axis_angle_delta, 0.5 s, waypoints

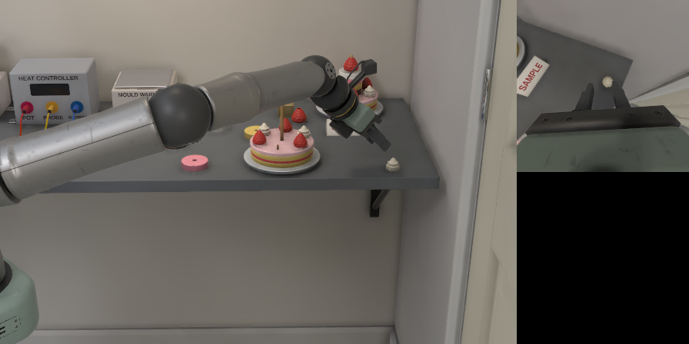R 840 -219 68, 66 -19 -73, -27 -96 0, 34. Camera -397 -1152 733, 63 65 -43, 72 -70 -1

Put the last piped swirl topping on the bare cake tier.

position: 1.2 -1.7 -0.6; rotation: 0.21 0.98 0.03 3.0
